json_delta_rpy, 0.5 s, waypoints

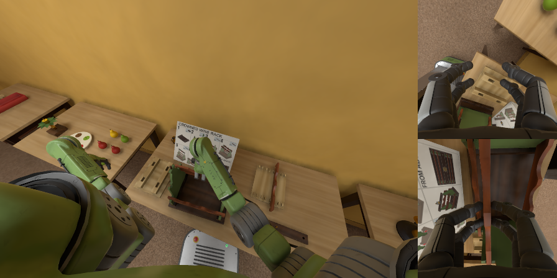R 415 99 204, 0 0 -100, -99 12 0, 11, tips 18 -14 143, 18 13 144, -18 13 144, -18 -14 145. L 320 621 215, 0 0 -100, 95 31 0, 51, tips 18 33 147, 18 -34 147, -18 -34 147, -18 34 147. Base. Camera 107 16 916, 61 10 -79, 17 -99 0

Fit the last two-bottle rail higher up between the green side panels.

{"right": {"position": {"x": 14.8, "y": -28.2, "z": 37.5}, "rotation": {"roll": 0.0, "pitch": -0.1, "yaw": 0.0}, "grip": 0.23, "thumb": {"thumb_x": 0.0, "thumb_y": -8.7, "thumb_z": 2.3}, "index": {"index_x": 0.0, "index_y": 9.2, "index_z": 1.5}, "middle": {"middle_x": 0.0, "middle_y": 8.7, "middle_z": 1.5}, "ring": {"ring_x": 0.0, "ring_y": -9.2, "ring_z": 1.5}}, "left": {"position": {"x": 0.0, "y": 0.0, "z": 0.1}, "thumb": {"thumb_x": 0.0, "thumb_y": 0.2, "thumb_z": 0.0}, "index": {"index_x": 0.0, "index_y": -1.0, "index_z": 0.1}, "middle": {"middle_x": 0.0, "middle_y": -1.0, "middle_z": 0.1}, "ring": {"ring_x": 0.0, "ring_y": 1.0, "ring_z": 0.1}}}
